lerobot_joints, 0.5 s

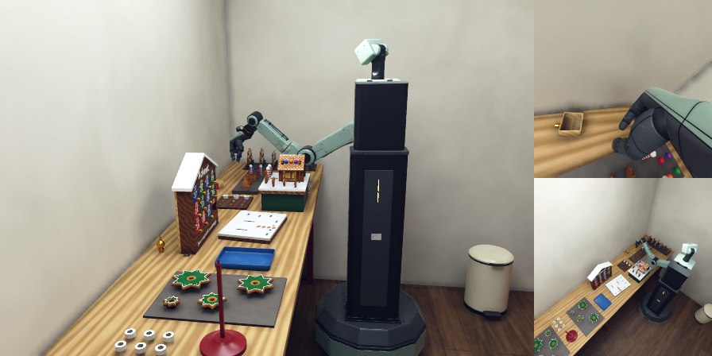R joints -81 52 79 -15 -96 33, 221 743 1005, -12 10 -99, 71 70 -1, 9, tips 19 36 149, 21 75 150, 8 52 90, -13 48 80. Torso joints 545. Base. Camera -2274 249 1611, 95 12 -28, 12 -99 -2
{"j1.pos": -81.4, "j2.pos": 51.7, "j3.pos": 78.9, "j4.pos": -15.0, "j5.pos": -96.0, "j6.pos": 33.5, "grip.pos": 7, "thumb_x.pos": 19.5, "thumb_y.pos": 36.2, "thumb_z.pos": 149.0, "index_x.pos": 20.9, "index_y.pos": 75.5, "index_z.pos": 149.9, "middle_x.pos": 8.0, "middle_y.pos": 52.3, "middle_z.pos": 89.5, "ring_x.pos": -13.3, "ring_y.pos": 48.3, "ring_z.pos": 79.9, "t1.pos": 545.0, "forward.pos": 0.0, "left.pos": 0.0, "turn_left.pos": 0.0}

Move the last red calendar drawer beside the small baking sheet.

{"j1.pos": -84.9, "j2.pos": 56.1, "j3.pos": 64.2, "j4.pos": -10.0, "j5.pos": -84.6, "j6.pos": 18.7, "grip.pos": 8, "thumb_x.pos": 19.0, "thumb_y.pos": 36.0, "thumb_z.pos": 148.9, "index_x.pos": 20.2, "index_y.pos": 76.1, "index_z.pos": 150.2, "middle_x.pos": 8.0, "middle_y.pos": 52.3, "middle_z.pos": 89.5, "ring_x.pos": -13.3, "ring_y.pos": 48.3, "ring_z.pos": 80.0, "t1.pos": 545.1, "forward.pos": -0.1, "left.pos": 0.0, "turn_left.pos": 0.0}
